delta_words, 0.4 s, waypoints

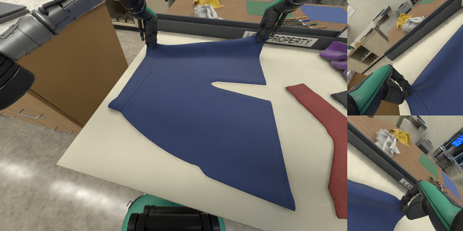R 348 228 519, 0 100 -1, 20 1 98, 0, tips 17 34 125, 21 48 125, 8 49 125, -12 47 122, -28 49 109. L -85 246 510, -1 100 0, -20 0 -98, 1, tips 16 -33 125, 21 -50 125, 6 -50 126, -13 -47 122, -28 -49 109. Base. Head 0 35. Camera 1070, 0 85 53, 100 0 0

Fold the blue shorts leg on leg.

R left 3 up 32 near 11 tipaway 0t503540480i497479489m497490494r500500500l500500500 L left 2 up 17 near 6 close 1t505459479i497523489m499511494r500500500l500500500 B500500500
